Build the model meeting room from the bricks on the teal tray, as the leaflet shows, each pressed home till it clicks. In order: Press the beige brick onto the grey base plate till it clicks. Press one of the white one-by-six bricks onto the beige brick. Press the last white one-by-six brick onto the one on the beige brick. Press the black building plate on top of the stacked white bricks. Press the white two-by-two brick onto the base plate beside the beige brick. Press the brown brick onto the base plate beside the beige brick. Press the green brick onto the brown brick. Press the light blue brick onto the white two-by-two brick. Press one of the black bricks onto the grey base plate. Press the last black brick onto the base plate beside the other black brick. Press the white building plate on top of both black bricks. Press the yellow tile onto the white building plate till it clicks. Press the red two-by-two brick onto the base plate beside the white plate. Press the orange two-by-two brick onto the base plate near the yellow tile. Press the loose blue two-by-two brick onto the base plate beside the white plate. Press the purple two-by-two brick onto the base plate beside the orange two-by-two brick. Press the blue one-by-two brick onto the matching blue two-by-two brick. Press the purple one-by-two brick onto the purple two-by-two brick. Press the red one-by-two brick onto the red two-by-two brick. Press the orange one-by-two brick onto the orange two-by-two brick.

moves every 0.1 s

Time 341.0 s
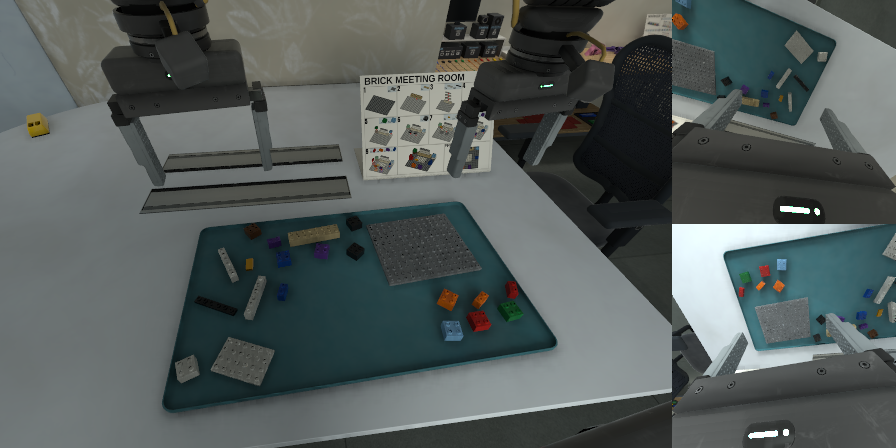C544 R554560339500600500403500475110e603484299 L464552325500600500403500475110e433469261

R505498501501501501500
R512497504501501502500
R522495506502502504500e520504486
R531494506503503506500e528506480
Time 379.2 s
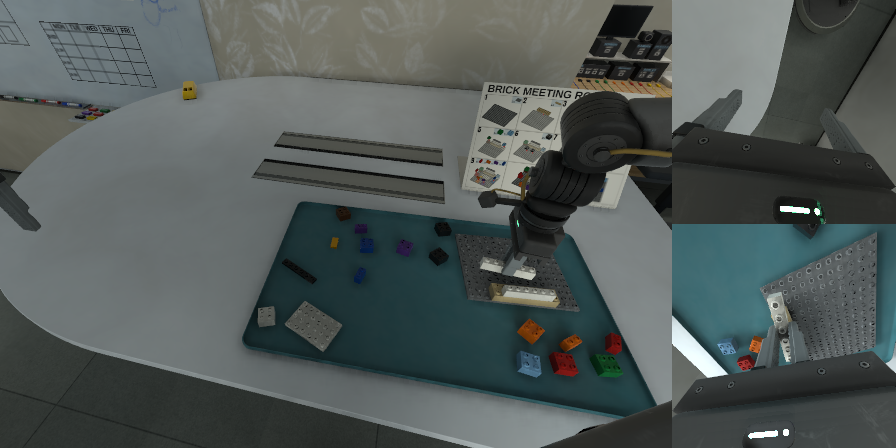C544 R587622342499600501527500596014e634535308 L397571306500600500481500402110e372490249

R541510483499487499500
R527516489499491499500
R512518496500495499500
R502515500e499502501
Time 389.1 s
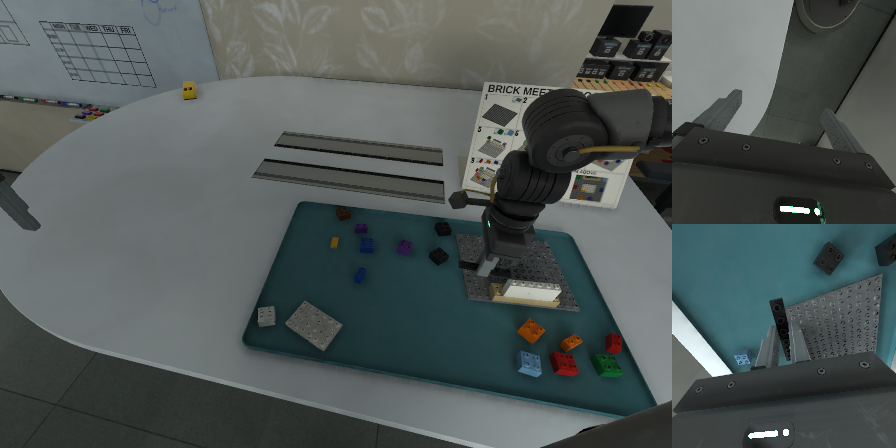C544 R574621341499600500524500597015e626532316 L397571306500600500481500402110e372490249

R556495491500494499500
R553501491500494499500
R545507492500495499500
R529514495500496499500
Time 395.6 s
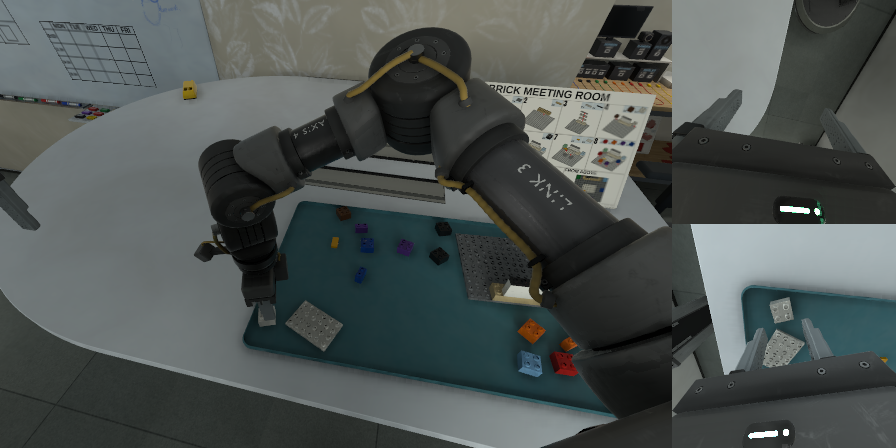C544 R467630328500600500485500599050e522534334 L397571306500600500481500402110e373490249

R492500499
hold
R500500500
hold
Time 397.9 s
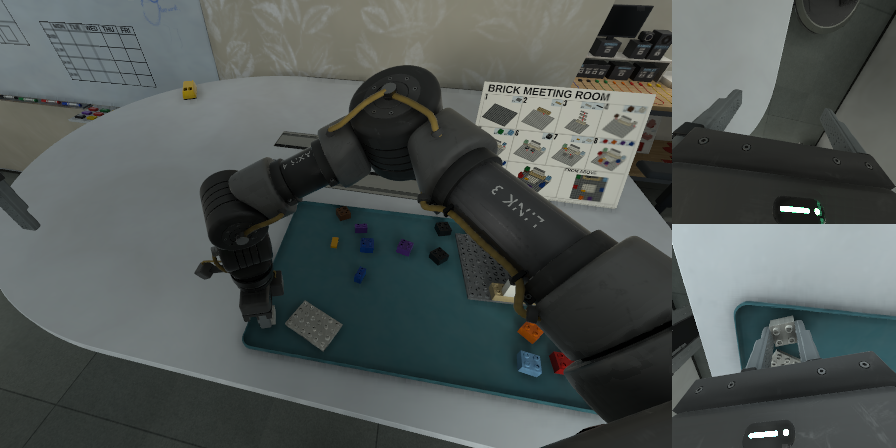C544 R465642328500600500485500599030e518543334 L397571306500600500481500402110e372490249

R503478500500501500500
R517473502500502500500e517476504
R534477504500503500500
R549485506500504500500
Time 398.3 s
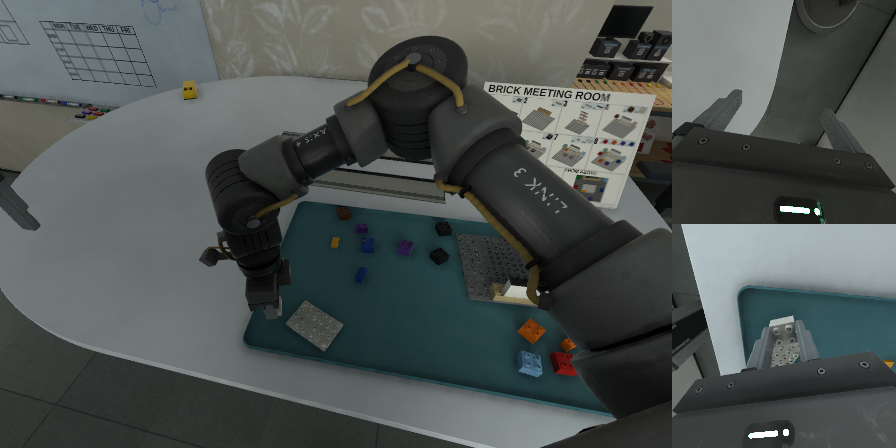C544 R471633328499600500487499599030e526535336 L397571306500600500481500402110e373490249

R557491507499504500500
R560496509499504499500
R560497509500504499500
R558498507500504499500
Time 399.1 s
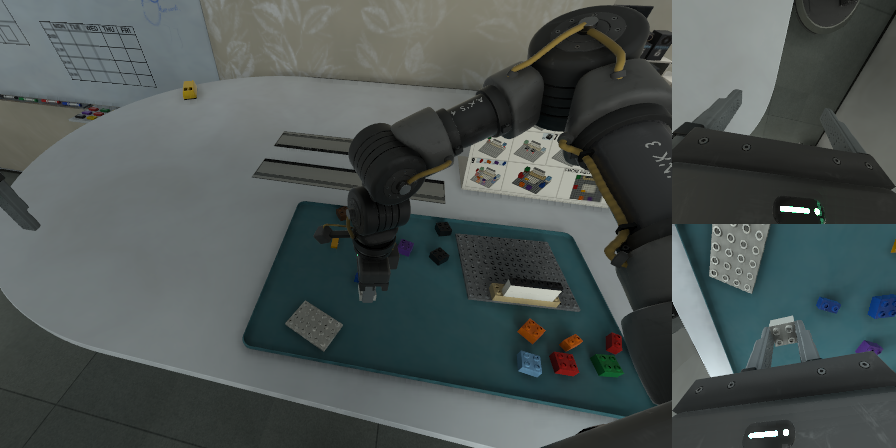C544 R518629335499600500499500600030e571530342 L397571306500600500481500402110e372490249

R560498508500504499500
R559498508500504499500
R559497508500504500500
R559497508500505500500e558500476
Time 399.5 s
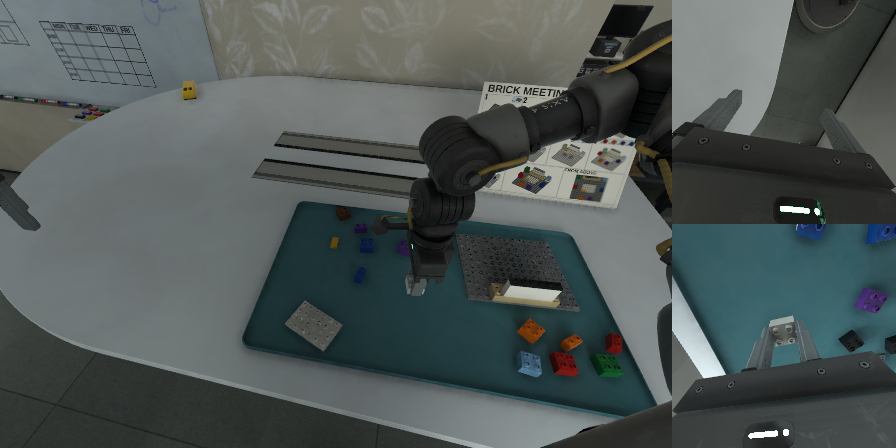C544 R542628338500600500505500600030e596531335 L397571306500600500481500402110e372490249

R559498507499505500500
R559499507500504499500
R557502507500504499500
R547510507500504499500
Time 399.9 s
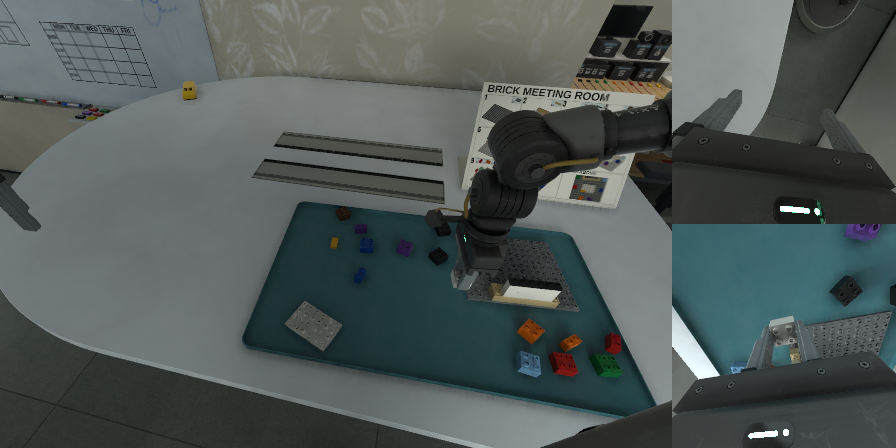C544 R565628341500600500511500599030e617533324 L397571306500600500481500402110e372490249

R534520505500503500500
R518525502
R506524501e504519500
R500518500e499515503
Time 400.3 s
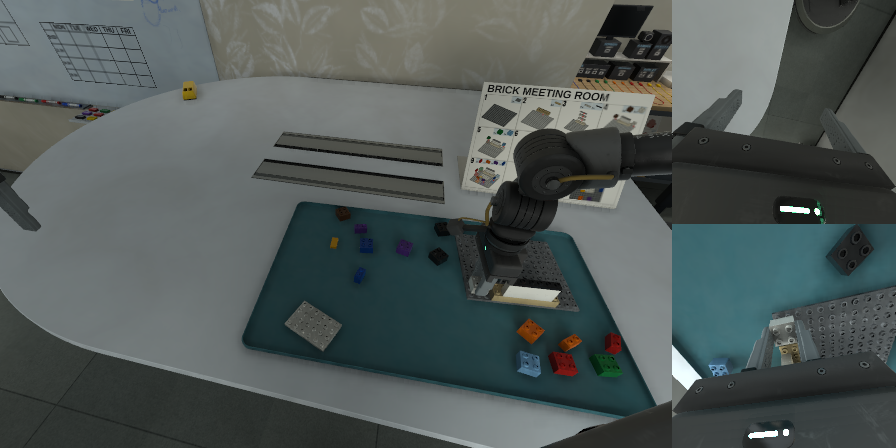C544 R574637342500600500513500599030e624540320 L397571306500600500481500402110e372490249

R499511500e499510502
R500504500
hold
hold
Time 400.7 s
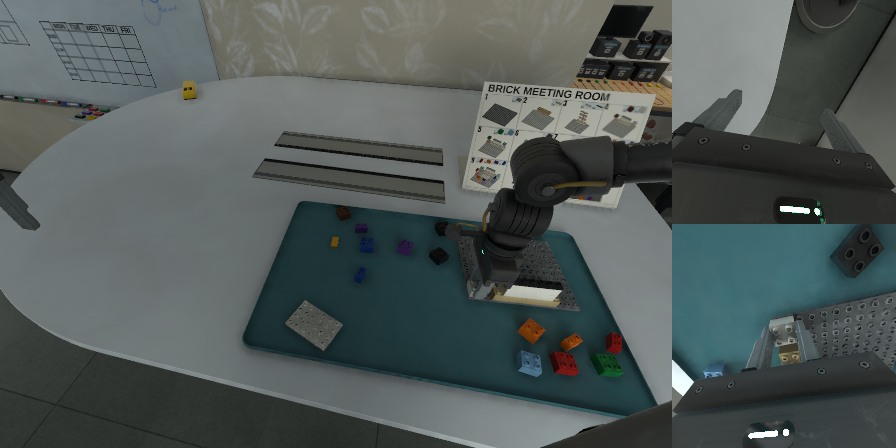C544 R574639342499600500513500599030e624542321 L397571306500600500481500402110e372490249

hold
hold
R500504500
R500507500
R501510500
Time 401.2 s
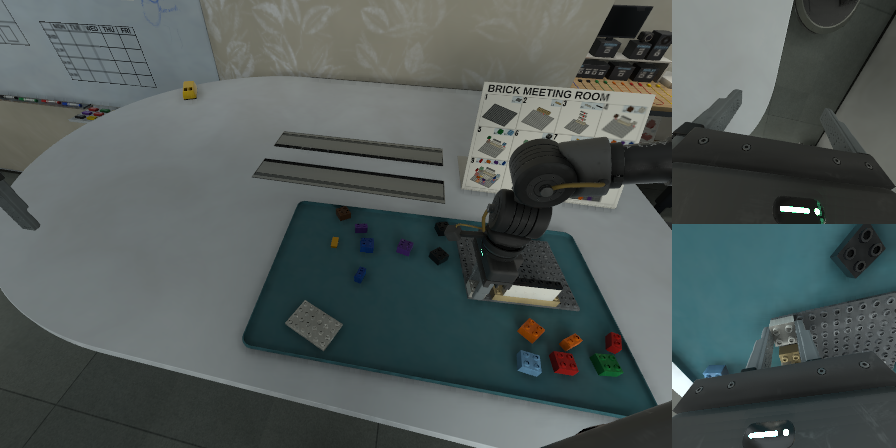C544 R574640343500600500513500599030e624543321 L397571306500600500481500402110e372490249

R501511500
hold
hold
R501506500
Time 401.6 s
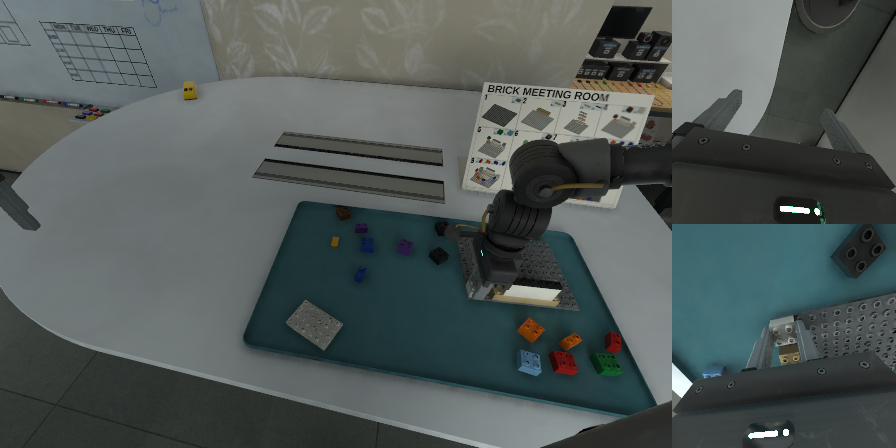C544 R574640343500600500513500599030e624543322 L397571306500600500481500402110e372490249

R501503500
R501502500
hold
hold
R501502500500501499512
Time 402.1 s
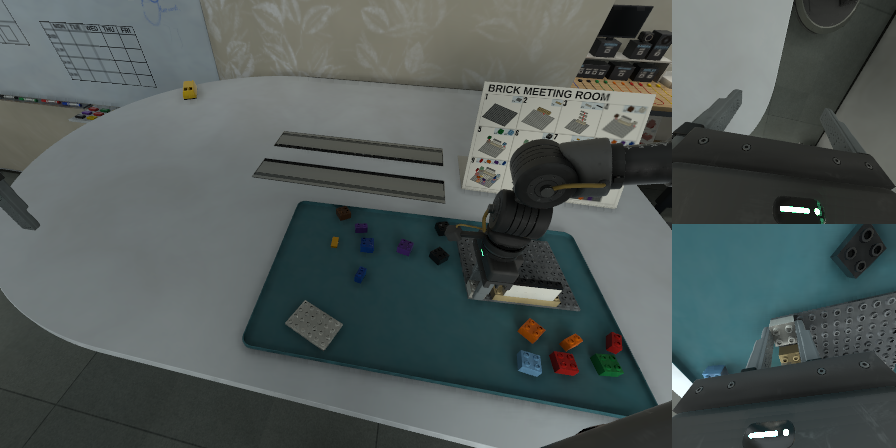C544 R574640342500600500513500599030e624543321 L397571306500600500481500402110e372490249

hold
hold
R500502500500500500500
R499499500
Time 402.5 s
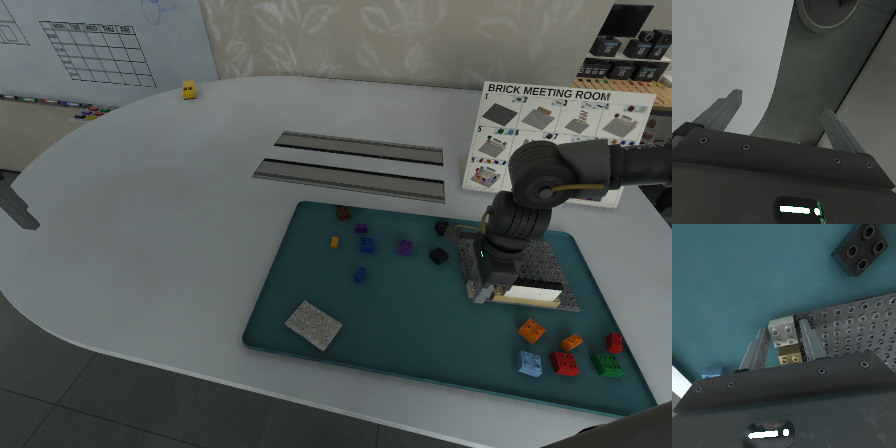C544 R574641342500600500514500599042e624543321 L397571306500600500481500402110e372490248

R499489500
R499480500500501500500
R497475500500506500500
R492477501500511500508
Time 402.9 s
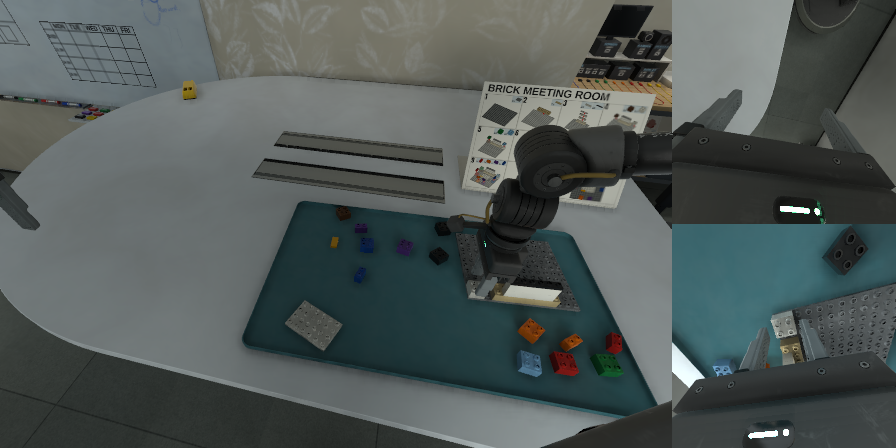C544 R574633342500600500519500598042e624540320 L397571306500600500481500402110e372490249

R486481504500516500500
R480486505499518500500
R476489506499519500500e480488514
R474491506500519500500
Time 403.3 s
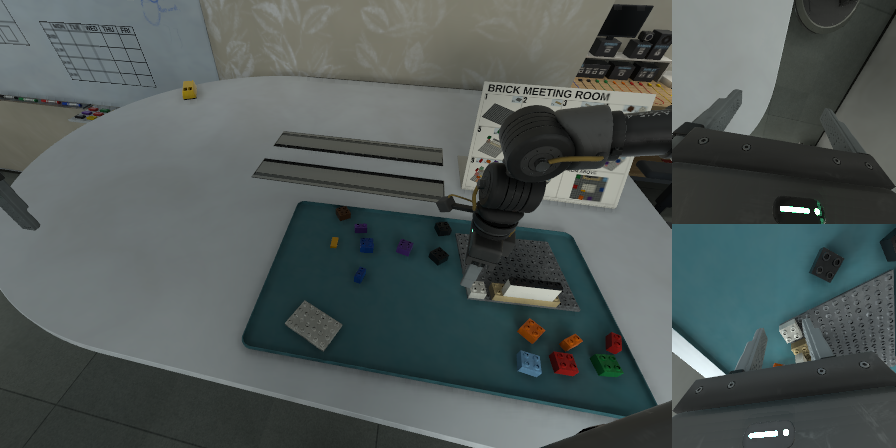C544 R565627344500600500543500590050e619536323 L397571306500600500481500402110e372490249

R474493506500519500500
R474495506500519500500
R474496506500520500500
R474496506500519500500
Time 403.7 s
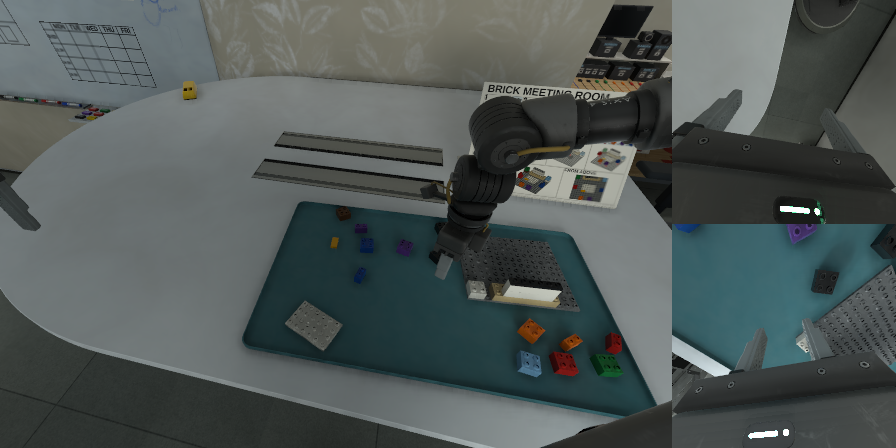C544 R555625347500600500566500576050e610534329 L397571306500600500481500402110e372490249

R474496506500519500500
R474496506500519500500
R474495506500519500500
R474495507500519500500
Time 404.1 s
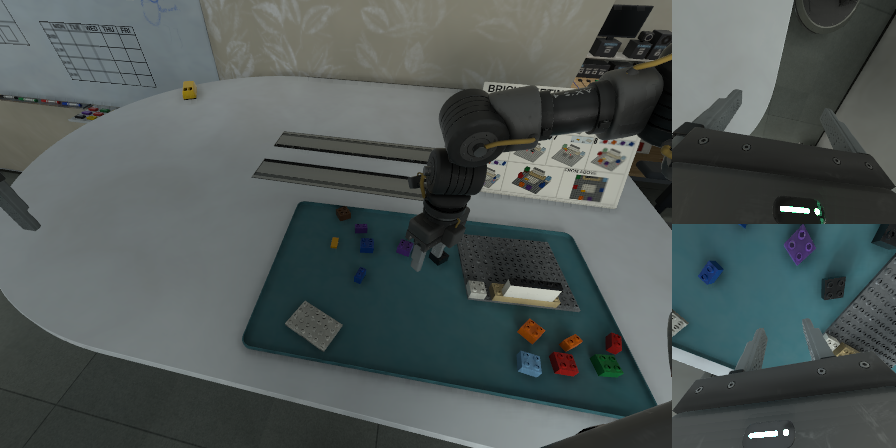C544 R545624349500600500583500556050e600533334 L397571306500600500481500402110e372490249

R473495506500519500500e476494509
R474496506500519500500
R475496506500519500500
R476496506500518500500
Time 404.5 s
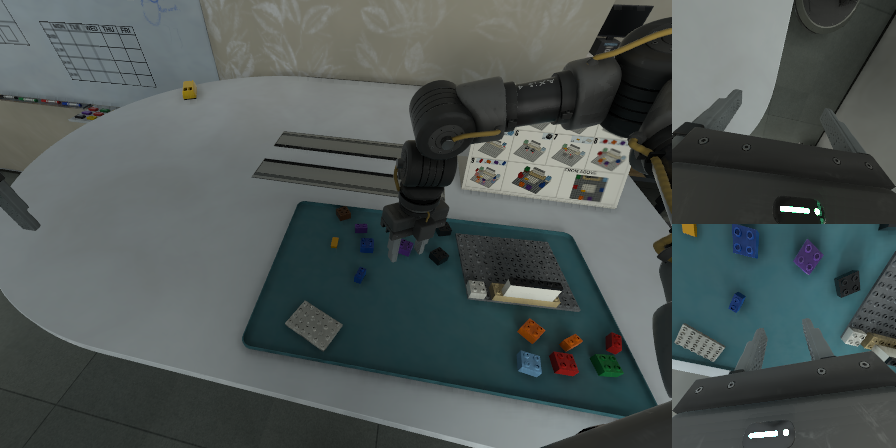C544 R534622352500600499595500531050e590531338 L397571306500600500481500402110e372490249

R480497504500514500500e481496505
R486498503501510500500e486495503
R493498502e492495501
R498499500500502500500e498497500
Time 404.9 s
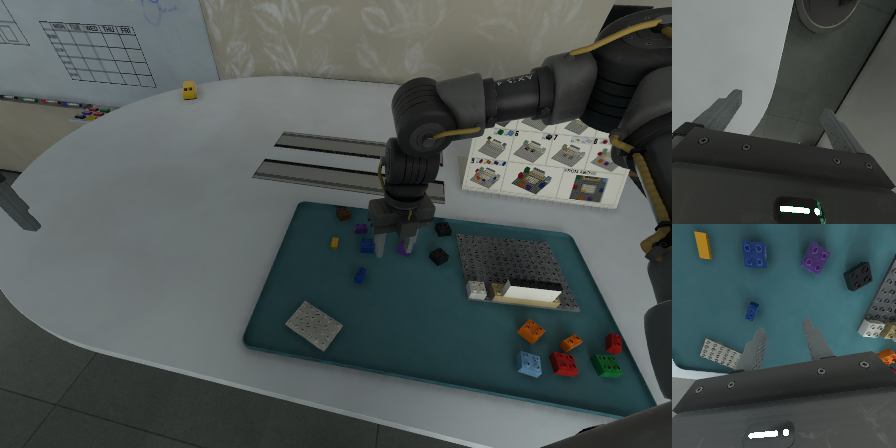C544 R529621353500600500598500520050e584530339 L397571306500600500481500402110e372490249

hold
hold
hold
B503500501
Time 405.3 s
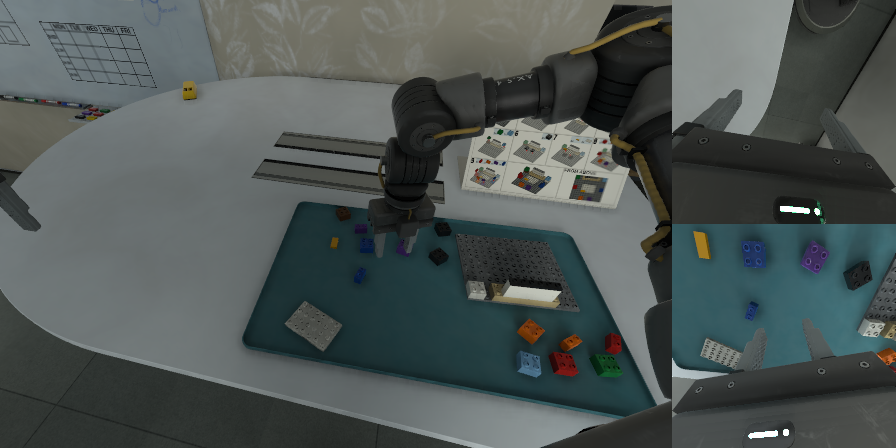C544 R529621353500600500598500519050e584529339 L397571306500600500481500402110e372490249

B512500502
B525500505
B538500506
B549500508
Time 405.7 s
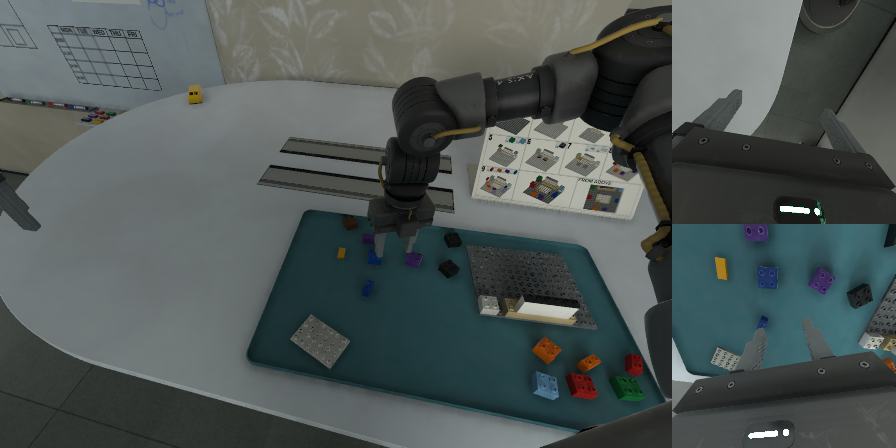C544 R529621354500600500598500520050e584530338 L397571306500600501481501402110e372491248

R498503507 B556500510
B560501511
B561501512
B557500510
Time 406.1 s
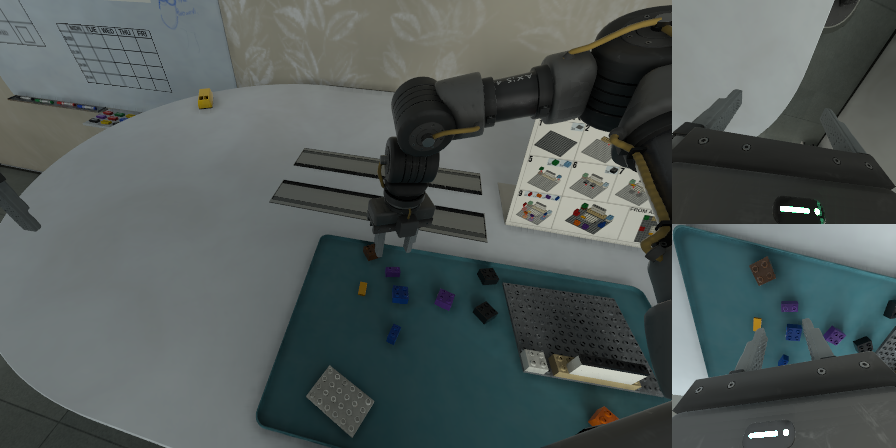C544 R529622353500600500598500520050e585529335 L397572306500600500481500402110e373490245

B551500508
B543500509
B532500508
B518500504
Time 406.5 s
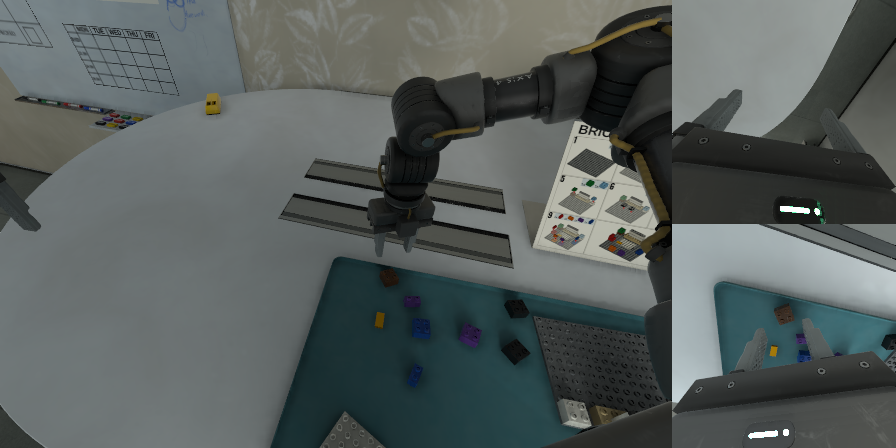C544 R529622353500600499598500520050e584529336 L397572305500600500481500402110e373490246

hold
hold
hold
hold
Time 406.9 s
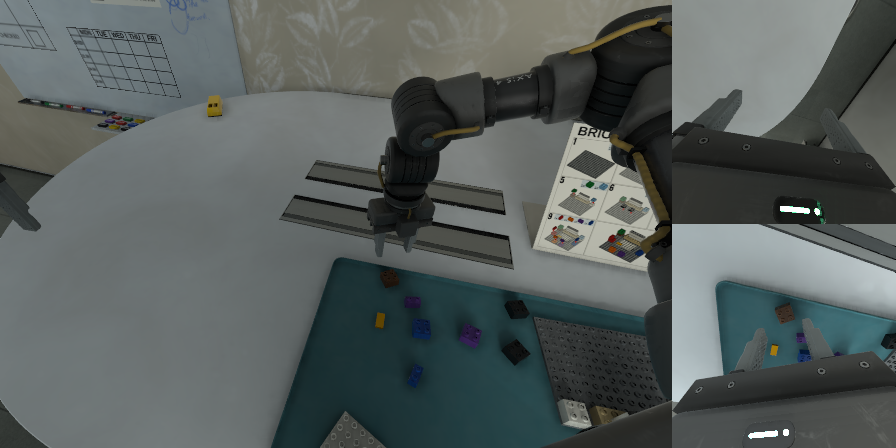C544 R529621354500600500598500520050e583530341 L397571306500600500481500402110e371491250

hold
hold
hold
hold
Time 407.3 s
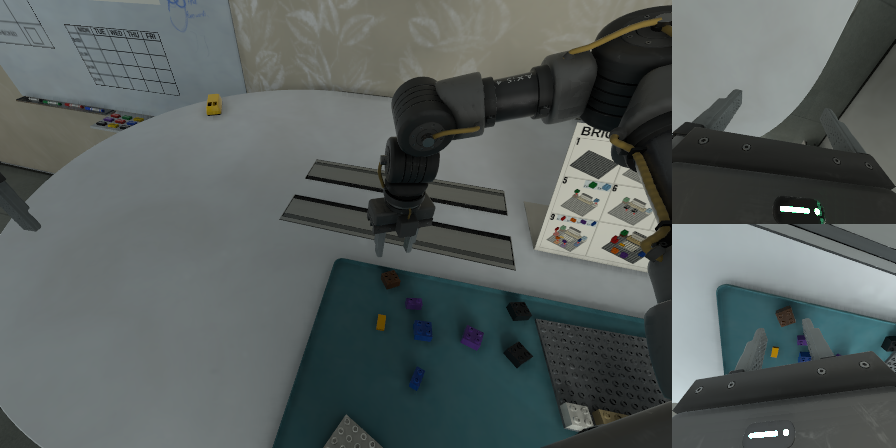C544 R529622353500600499598500519050e584529338 L397572306500600500481500402110e372490248

hold
hold
hold
R501509499
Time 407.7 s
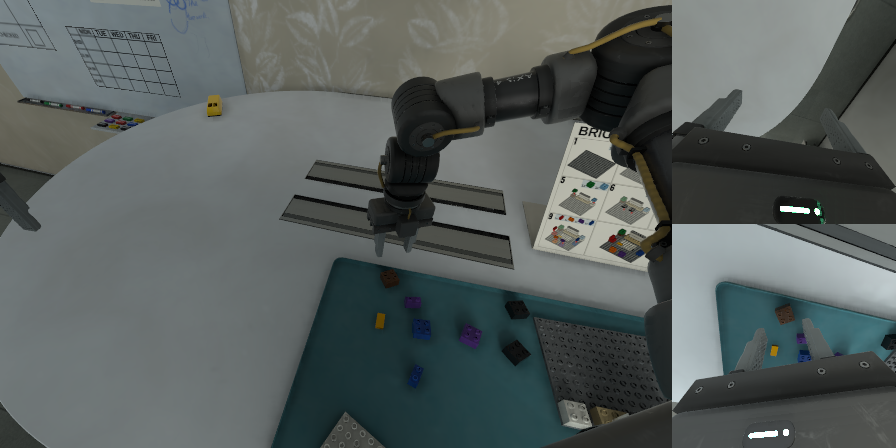C544 R529621353500600500598500520050e583529339 L397571306500600500481500402110e372490249

R502517497
R503521494
R503518493
R502513495
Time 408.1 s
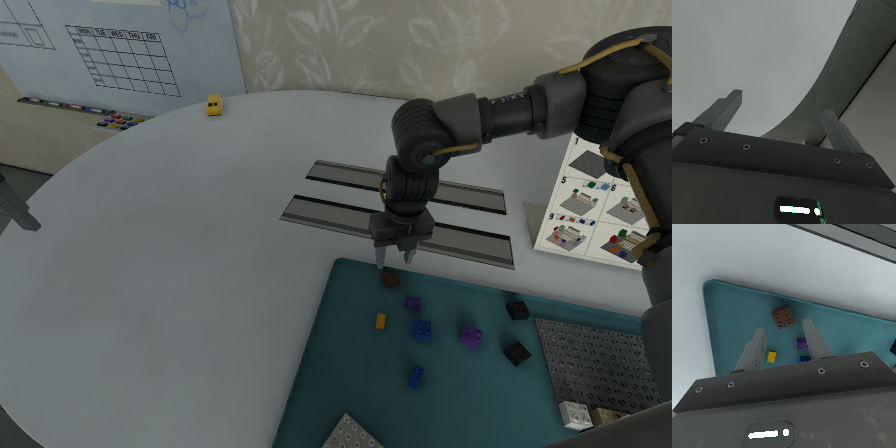C544 R530629351500600500598500520050e584534340 L397571306500600500481500402110e372490249

R501509497
hold
R500502499
hold
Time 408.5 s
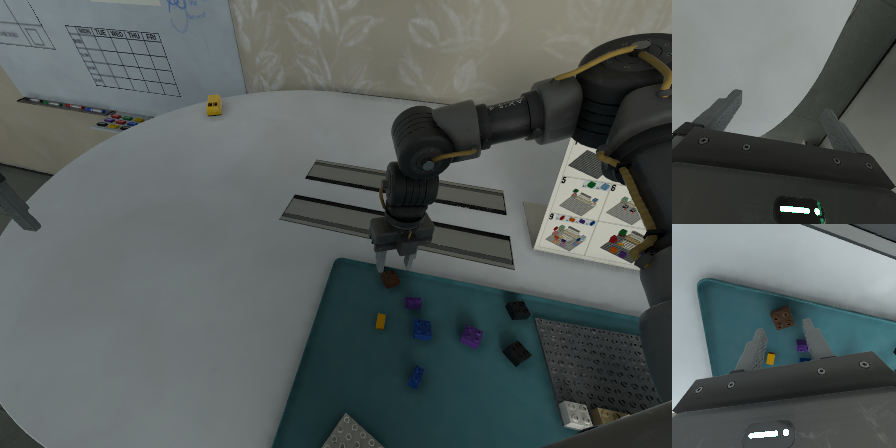C544 R530631350500600500598500520050e584536340 L397571306500600500481500402110e372490249

hold
hold
R499504500500497500497
R499508501500494500500
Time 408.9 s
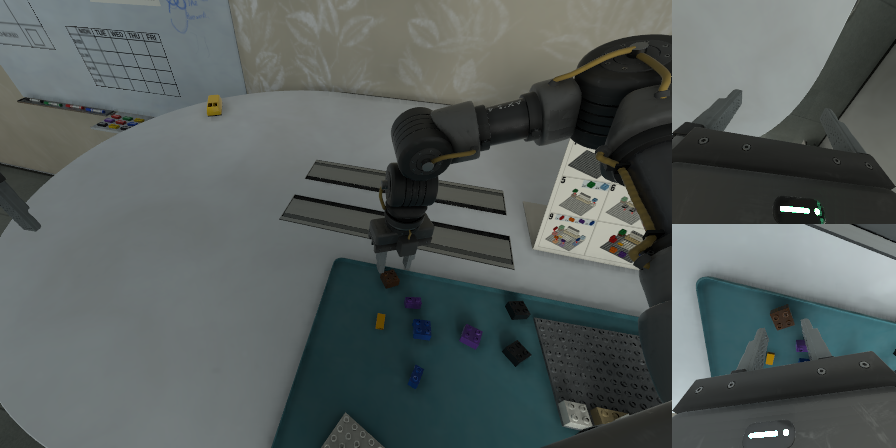C544 R530632350500600500598500522047e584536341 L397571306500600500481500402110e372490249

R498514501500491500500
R498516501501490501500
R499518500
R500517499500497500500
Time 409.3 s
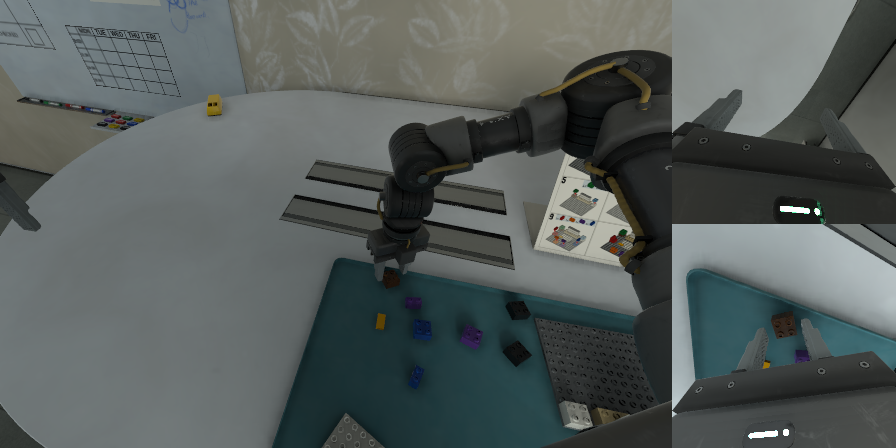C544 R530638351500600500595500532047e583540341 L397571306500600500481500402110e372490249

R500514499
R500509500
R500505500
hold
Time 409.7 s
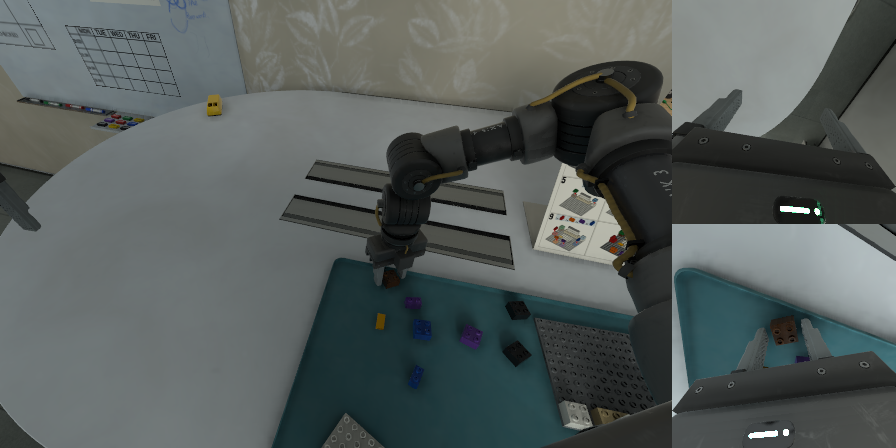C544 R530642350500600500595500533047e582543342 L397571306500600500481500402110e372490249

hold
R501499500500500500460
R501499500500500500460
R500500500500500500460
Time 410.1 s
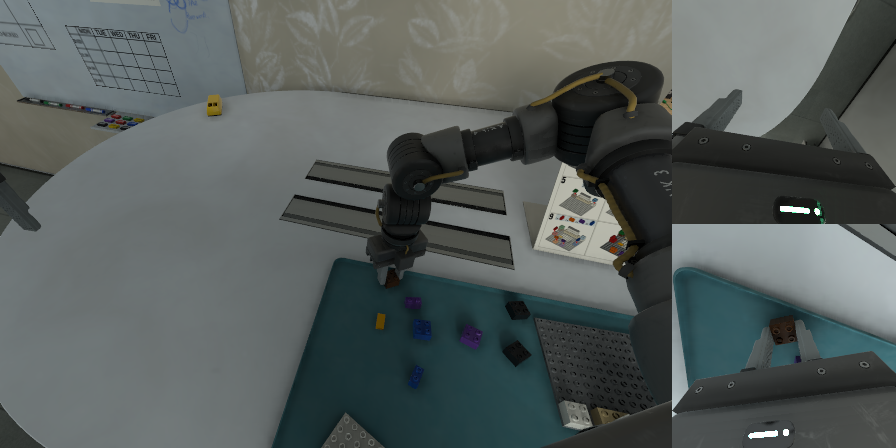C544 R530642351500600500595500533031e582543342 L397571306500600500481500402110e372490249

R500500500500500500469
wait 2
R500491500500501500500
R501482500500503500500
R504479502500509500500e507482496
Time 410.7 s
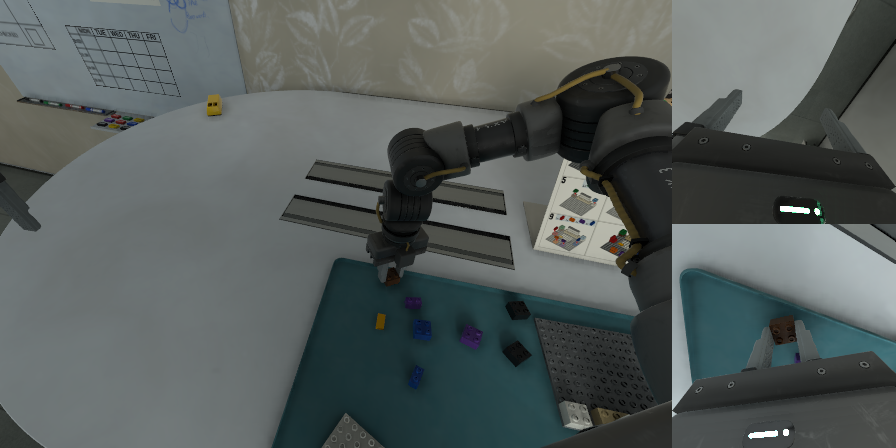C544 R530638350500600500595500531030e583541341 L397571306500600500481500402110e372490249

R508482503500515500500e508487496
R512486505500519500500e514491495
R516490507500520500500
R519495509500520500500
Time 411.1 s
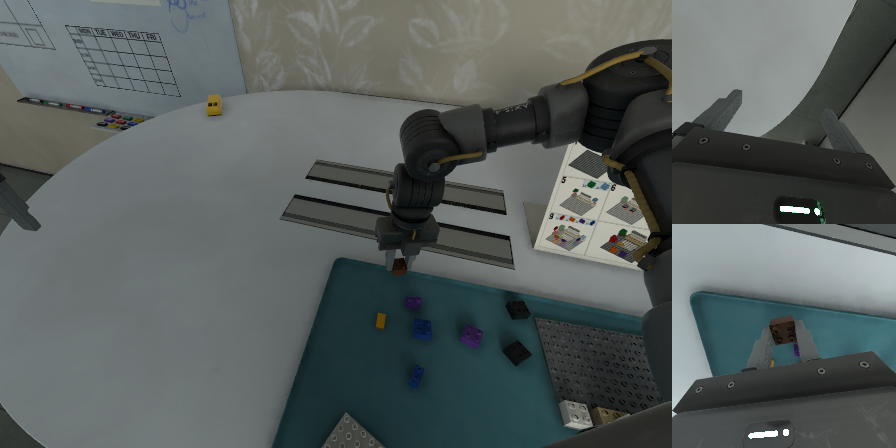C544 R534632353500600500600500508030e588537340 L397571306500600500481500402110e372490249

R519496510500520500500
R520498509500521500500
R520498509500521500500
R520499508500520500500
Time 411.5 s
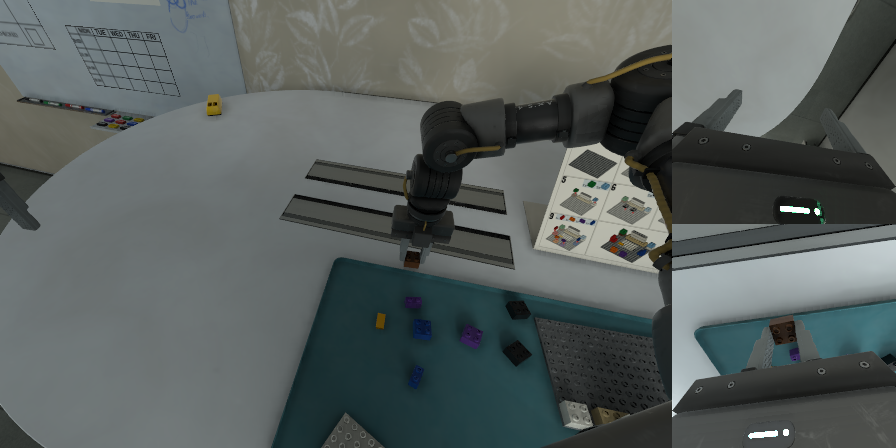C544 R542631356500600500598500479030e595538337 L397571306500600500481500402110e372490249

R520500508500520500500
R520500509500520500500
R520500510500521500500
R519500509500520499500
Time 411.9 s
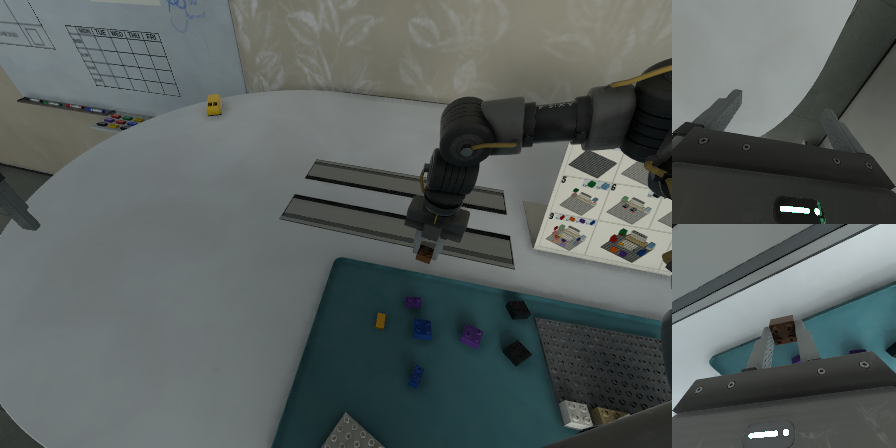C544 R550631360499600500588501452030e601539335 L397571306500600500481500402110e372490249

R519500509500520499500e511499495
R519499509500520500500e510499495
R520499509500521500500
R520500508500521500500
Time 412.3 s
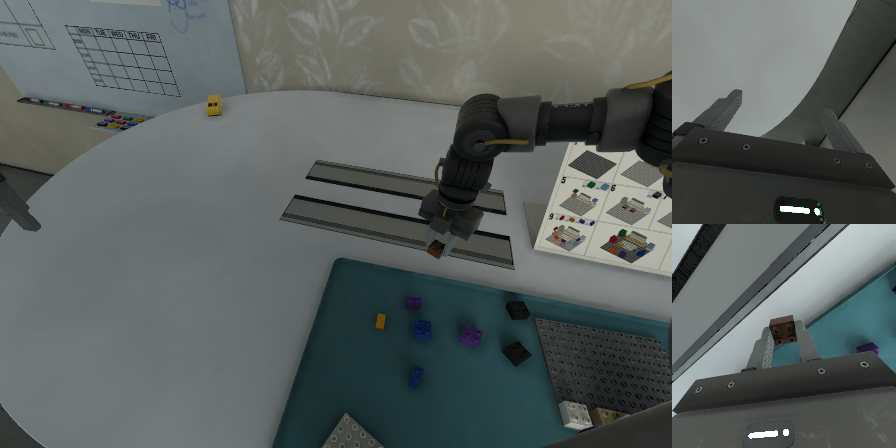C544 R558631364500600500571500429030e605540333 L397572306500600500481500402110e372491249

R520500509500520500500
R519500509501519500500
R519500509500519500500
R515499506500516500500
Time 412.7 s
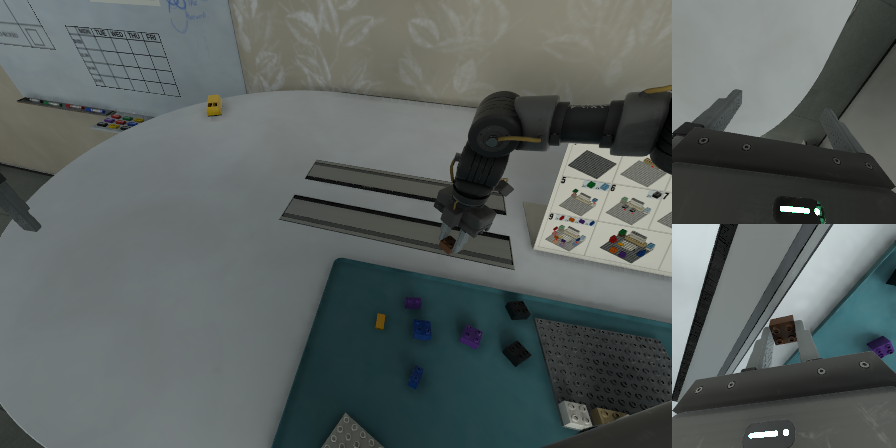C544 R566631367500600500549500413030e610541331 L397572306500600500481500402110e372491249

R511499505500512500500
R506500502
hold
R500500500
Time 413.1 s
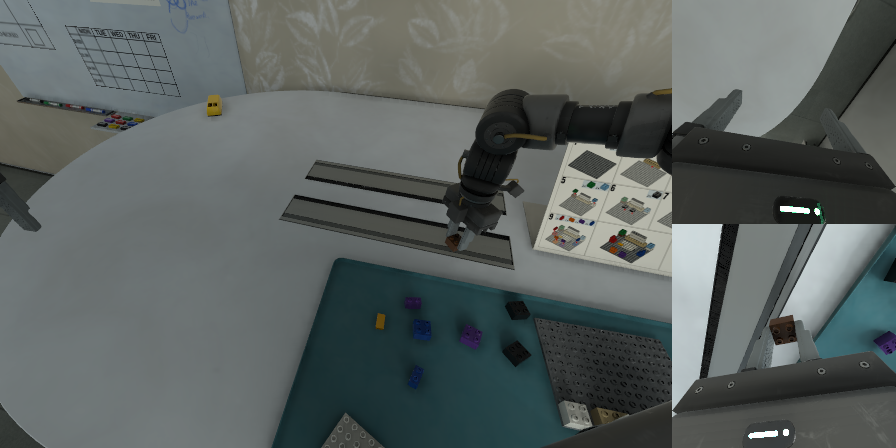C544 R569631368500600500540500408030e611542330 L397572306500600500481500402110e372491249

hold
hold
B499500497
R500500500500501500500 B496500488
B491500474
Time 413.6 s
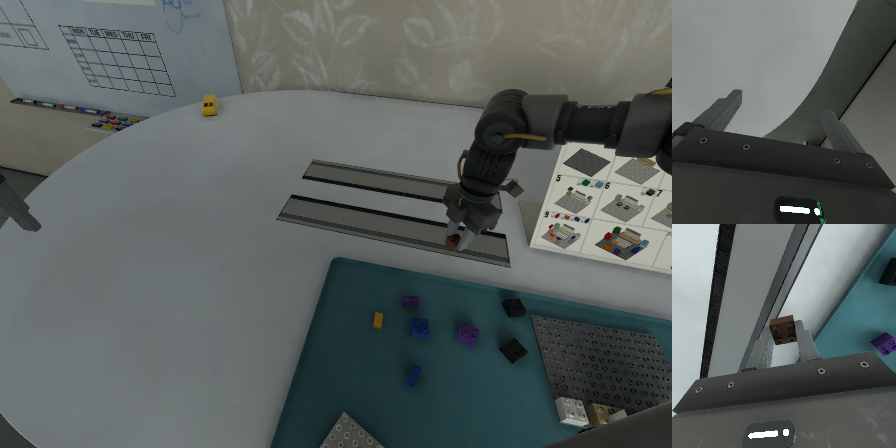C544 R569631368500600500539500408030e610542331 L397572306500600500481500402110e372490247

R502499498 L502499499 B486501460
R504499497 B481501448
L505498498 B478501439
B475502431
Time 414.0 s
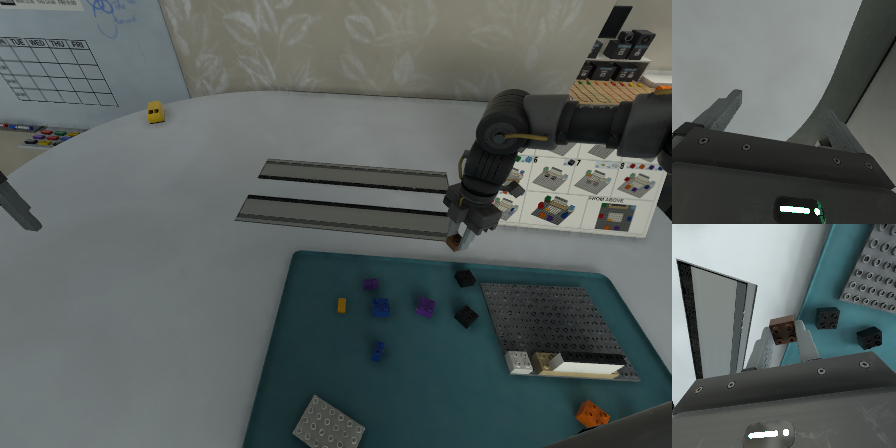C544 R569631368500600500539500408030e608542334 L398571306500600500481500402110e371490247

R501499499 B473502425
R500500499 L499500500 B472502424
B472502425
B473502427
